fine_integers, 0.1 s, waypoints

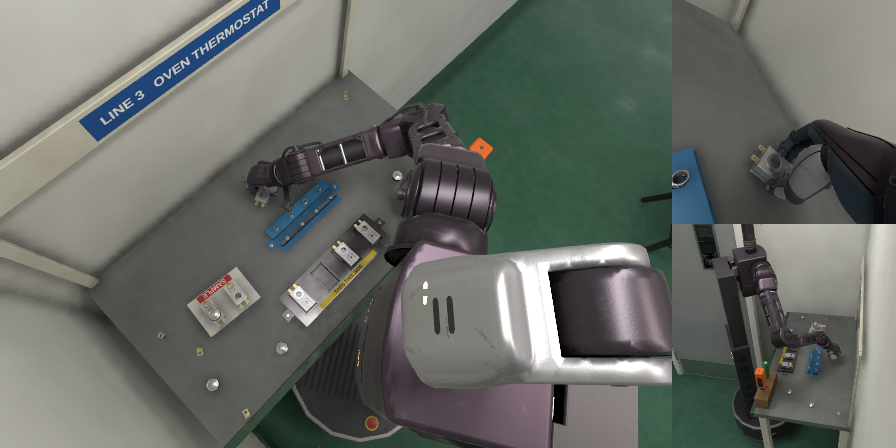R 394 -314 857, 0 0 -100, 100 -5 0, 25, tips 13 20 104, 20 57 105, 5 57 105, -8 34 49, -18 33 44. Base. Camera 186 53 1824, 1 -32 -95, -97 -23 6
39395,-31405,85723,-22742,-21637,58,2465,1276,1951,10436,2039,5665,10518,493,5686,10474,-811,3373,4879,-1777,3308,4419,0,0,0

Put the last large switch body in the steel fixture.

37567,-32357,85723,-26931,-16163,23,1038,1467,4108,9769,1894,4615,10209,452,4637,10090,-814,3456,4742,-1771,3390,4362,48,-64,-5
